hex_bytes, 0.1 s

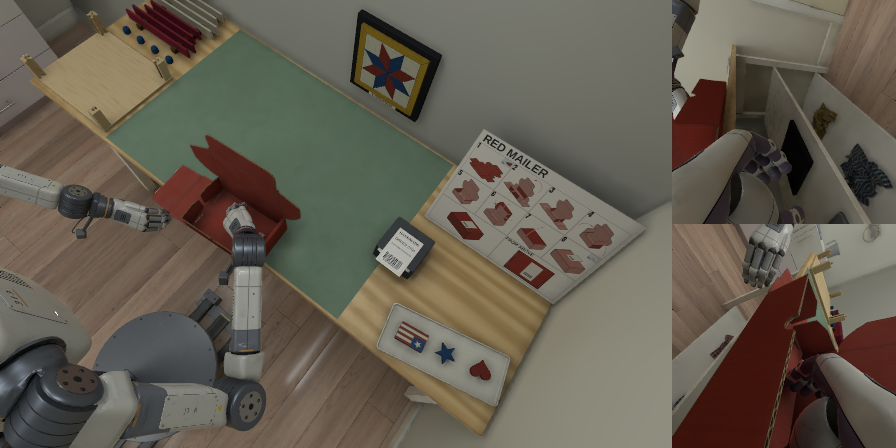R -191 1021 421, 28 88 40, -77 -5 64, 76, tips 10 1 124, 18 91 126, 4 92 125, -12 93 122, -28 94 108. L -489 1121 490, 43 74 51, -80 4 60, 38, tips 15 -20 125, 21 -73 125, 4 -73 125, -13 -74 121, -27 -76 109. Base. Camera 1837, 5 92 39, 100 -5 0

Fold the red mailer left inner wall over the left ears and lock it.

8008008008008008005E88008148078007F480180080080080080080080080080080080080080080080099A800800800800800800800800800800800800800800800800800800
